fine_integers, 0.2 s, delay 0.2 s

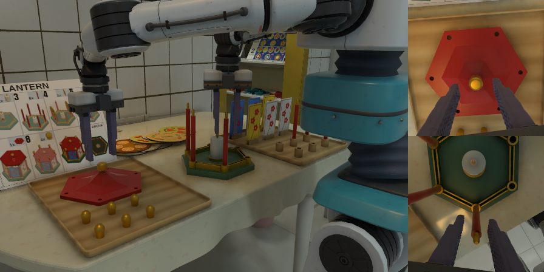R 377 62 149, 0 0 -100, -71 -71 0, 40. L 561 353 102, 0 0 -100, 0 -100 0, 56. Base. Camera -203 745 391, 67 -69 -28, -71 -70 1
37662,6183,14949,29005,-12027,-11,3991,56103,35332,10185,-31387,-43,53,5579,0,0,0

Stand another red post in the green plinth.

37719,6119,21552,29012,-12040,4,3991,56109,35329,10189,-31387,-43,49,5579,-2,-2,1
